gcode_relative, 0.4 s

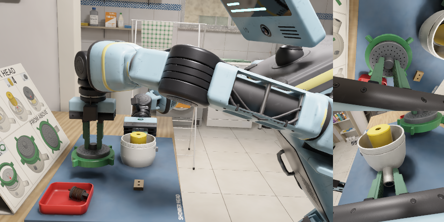R 533 -79 878, -10 90 -42, 99 11 -1, 21. L 631 85 944, 0 0 -100, -99 -11 0, 20. Base. Camera 404 846 1254, 5 -96 -26, -100 -7 6

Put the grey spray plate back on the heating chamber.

T1 G91 G1 X0.0 Y0.0 Z0.0 A0.0 B0.0 C0.0 S0.0
T2 G91 G1 X-41.1 Y-36.6 Z56.7 A0.0 B0.0 C0.0 S0.0
